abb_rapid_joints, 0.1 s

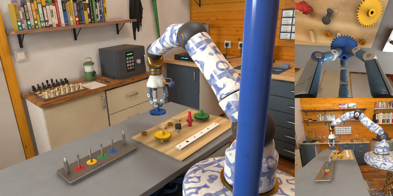R joints -5 42 -10 71 8 68 -86, 608 -13 139, 1 0 -100, 17 99 0, 12, tips 0 -13 146, 12 7 146, -12 7 146. Torso joints 506. Base. Camera -392 524 573, 85 -41 -33, -46 -89 -7
MoveAbsJ [-4.6,42.2,-10.3,71.3,7.5,67.6,-86.3], vmax, fine, tool0;
g_MoveTo 12.0;
Set_thumb [0.0,-13.3,146.0];
Set_index [12.4,7.2,145.6];
Set_middle [-12.4,7.2,145.7];
Set_torso [505.7];
Set_base [0.0,0.0,0.0];

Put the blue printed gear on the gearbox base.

MoveAbsJ [-9.8,39.9,-9.5,75.3,7.0,66.4,-80.4], vmax, fine, tool0;
g_MoveTo 0.4;
Set_thumb [0.0,-2.1,140.4];
Set_index [-1.6,-0.8,137.6];
Set_middle [1.8,-1.1,137.4];
Set_base [0.1,-0.1,0.0];
